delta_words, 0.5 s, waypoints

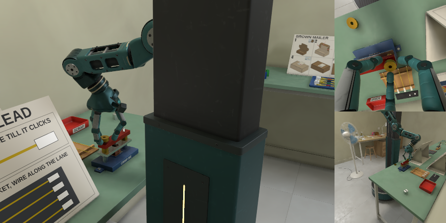R -193 409 907, -4 100 0, -96 -4 -26, 41, tips 0 -29 153, 25 14 152, -25 15 152. Base. Camera 514, 0 34 94, 100 -1 0

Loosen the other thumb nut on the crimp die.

R up 1 away 1 cw 64 open 1t500500500i500500500m499500500 B500500500
